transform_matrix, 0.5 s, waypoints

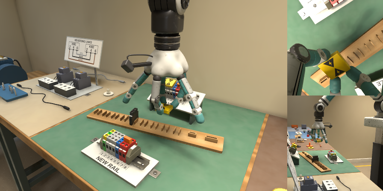R 596 -193 991, 0 -1 -100, 95 -31 0, 35, tips 0 -25 147, 102 -33 138, 15 21 147, -15 21 146, -103 -33 138. Camera 144 -244 1220, 89 21 -41, 23 -97 -1
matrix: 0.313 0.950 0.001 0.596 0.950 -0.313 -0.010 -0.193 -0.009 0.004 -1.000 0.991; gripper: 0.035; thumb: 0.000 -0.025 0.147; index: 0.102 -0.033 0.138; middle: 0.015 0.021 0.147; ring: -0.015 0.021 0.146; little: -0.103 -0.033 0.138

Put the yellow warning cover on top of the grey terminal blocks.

matrix: 0.315 0.949 -0.003 0.553 0.949 -0.315 -0.005 -0.084 -0.005 -0.001 -1.000 0.969; gripper: 0.021; thumb: 0.000 -0.020 0.145; index: 0.102 -0.034 0.138; middle: 0.013 0.017 0.145; ring: -0.014 0.018 0.145; little: -0.102 -0.033 0.138
